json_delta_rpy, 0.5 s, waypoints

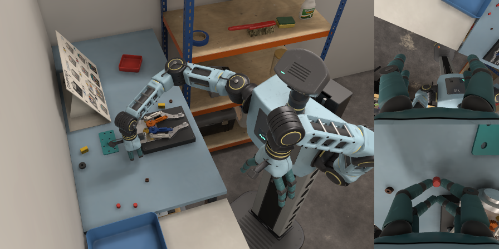R 447 -438 38, -8 3 -100, -37 -93 0, 11, tips 18 -14 130, 19 14 131, -19 6 128, -19 -7 128. L 412 166 532, 0 0 -100, 0 -100 0, 112, tips 19 66 131, 19 -66 131, -19 -66 131, -19 66 131. Base. Camera 927 424 1375, -43 -48 -76, -76 65 2

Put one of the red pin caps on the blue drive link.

{"right": {"position": {"x": -131.4, "y": 46.2, "z": 50.0}, "rotation": {"roll": 0.3, "pitch": -0.2, "yaw": -0.2}, "grip": 0.00, "thumb": {"thumb_x": 0.0, "thumb_y": 6.9, "thumb_z": -2.3}, "index": {"index_x": 0.0, "index_y": -11.7, "index_z": -4.5}, "middle": {"middle_x": 0.0, "middle_y": -5.4, "middle_z": -2.5}, "ring": {"ring_x": 0.0, "ring_y": 5.4, "ring_z": -2.5}}, "left": {"position": {"x": -0.9, "y": -0.1, "z": 0.7}, "rotation": {"roll": -0.1, "pitch": -0.1, "yaw": 0.0}}}
